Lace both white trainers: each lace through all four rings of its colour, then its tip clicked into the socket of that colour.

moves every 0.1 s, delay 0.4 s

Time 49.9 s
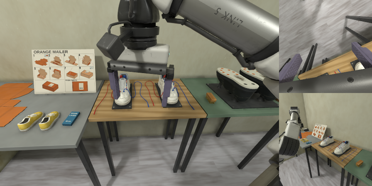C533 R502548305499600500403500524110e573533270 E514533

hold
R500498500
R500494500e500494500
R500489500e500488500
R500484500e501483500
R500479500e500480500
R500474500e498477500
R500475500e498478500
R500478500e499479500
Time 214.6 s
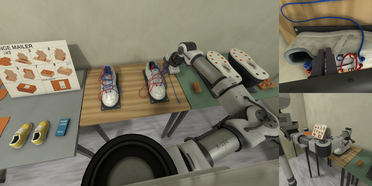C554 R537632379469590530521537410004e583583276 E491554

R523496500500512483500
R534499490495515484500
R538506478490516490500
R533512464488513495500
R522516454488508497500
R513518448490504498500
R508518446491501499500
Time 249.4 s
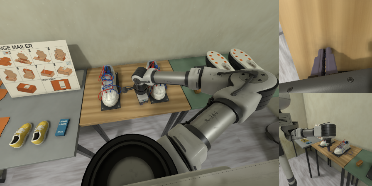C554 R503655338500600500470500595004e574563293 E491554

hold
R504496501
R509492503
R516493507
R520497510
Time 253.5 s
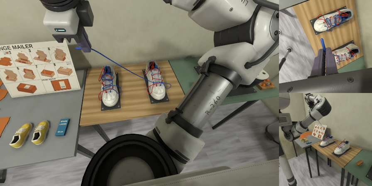C554 R465551321495595529497470596004e551527299 E491554

R523547522500533512500e529527494
R528555525499539514500e531538497
R530559526499542515500e530535491
R530560526499543515500
R530560526500543515500
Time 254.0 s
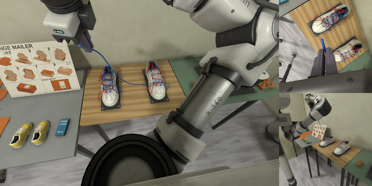C554 R467555324495595531520470593004e554528296 E491554

R530560526500543515500
R531560527499542516500
R531560527499542516500
R531559526500543516500e515537491
R532557526500544516500
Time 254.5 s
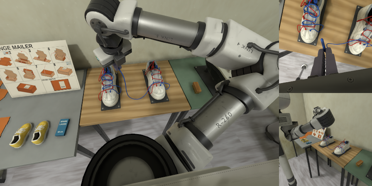C554 R482586338494594533585487552004e570545291 E491554

R535552526499544517500
R539537525498543517500
R543521523498541516500
R544510520499536513500
R541504517499530510500
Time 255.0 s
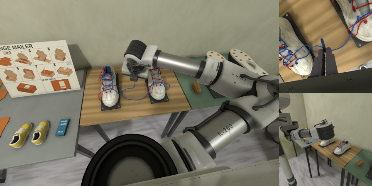C554 R498618351494593536596516476004e579563284 E491554

R534501514499522508500
R528500511499515505500
R516500506500507502500
R506499502
R500499500500500500500
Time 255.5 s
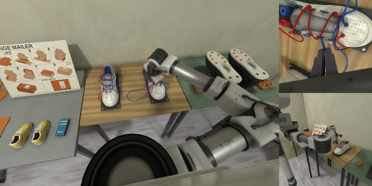C554 R519629363494593537551535421004e584576275 E491554

hold
R500501501
R499503502499499503500
R498505503497497507500
R498507504496496509500
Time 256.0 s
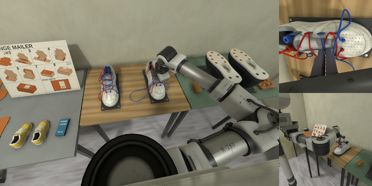C554 R527629366494593537537536415004e585578273 E491554

R499508504497497508500
R501505503498499505500
R503502502499501502500
R506500504501504499500
R509500505502506497500
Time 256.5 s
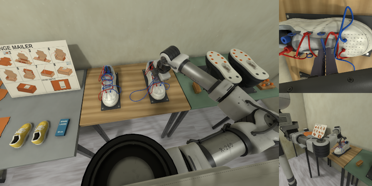C554 R526631367486593533537536415004e585581273 E491554

R510500505502507495500
R510500505502507494500
R507501503502505495500
R504500501502502496510
R502500501501501498506
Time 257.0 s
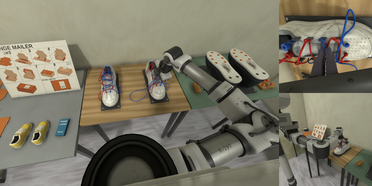C554 R529633369484593534533537413004e585583273 E491554

hold
R500500500
R500499499
R500494497
R500490496
